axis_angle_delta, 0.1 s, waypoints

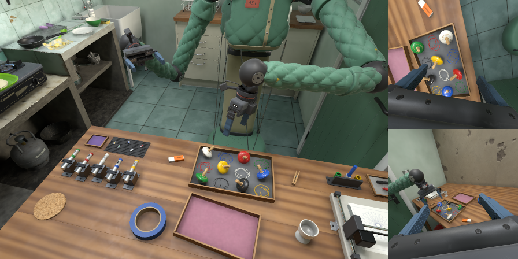R 616 -440 311, 75 65 -7, 65 -76 0, 110. L 756 -84 155, 15 -15 -98, -82 53 -21, 110. Camera 1385 -135 692, -74 -12 -67, -16 99 -1

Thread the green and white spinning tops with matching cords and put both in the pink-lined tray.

right position: 0.0 0.1 0.0; rotation: -0.45 -0.87 0.20 0.1
left position: 0.5 2.3 -0.7; rotation: 0.99 -0.10 0.03 8.4
